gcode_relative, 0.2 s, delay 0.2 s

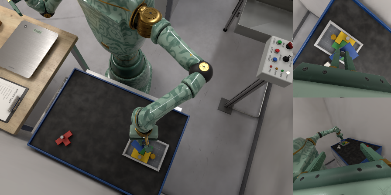R 307 -191 1284, 27 96 -7, 96 -28 -4, 110. L 463 519 1068, 26 18 -95, 57 -82 1, 15. Base. Camera 526 580 1963, -25 -19 -95, -60 80 0

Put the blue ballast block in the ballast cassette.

T2 G91 G1 X3.7 Y33.1 Z-13.8 A0.1 B0.0 C7.2 S0.3
